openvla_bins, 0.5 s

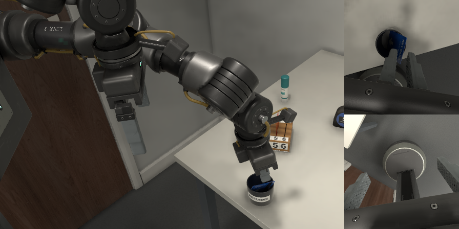R -52 12 574, 17 77 62, 1 62 -78, 110. L 207 132 794, 32 68 66, 16 64 -75, 16. Camera 743, -17 -77 -62

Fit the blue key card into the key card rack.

128 128 128 128 128 128 255 129 131 130 128 128 128 38
